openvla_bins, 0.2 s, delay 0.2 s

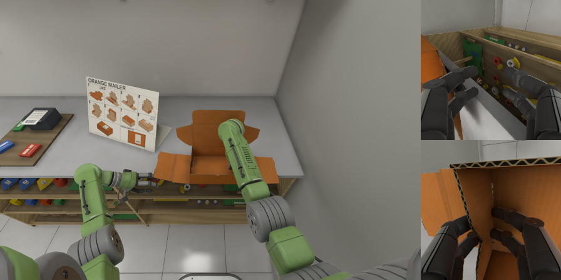R 139 125 829, 26 63 74, -97 16 20, 0, tips 19 -6 147, 18 7 144, -18 4 144, -18 -9 145. L -261 203 812, 71 29 65, -69 48 54, 39, tips 18 27 146, 18 -27 147, -18 -27 147, -18 28 147. Base. Head 0 48. Camera 1574, 0 -67 -75

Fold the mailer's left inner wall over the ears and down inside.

129 128 128 128 128 128 0 128 128 128 128 128 128 128 128 128 128 128 128 134 109 113 125 121 155 79 128 128 128 128 128 128 128 128 128 128 128 128 128 128 128 128 128
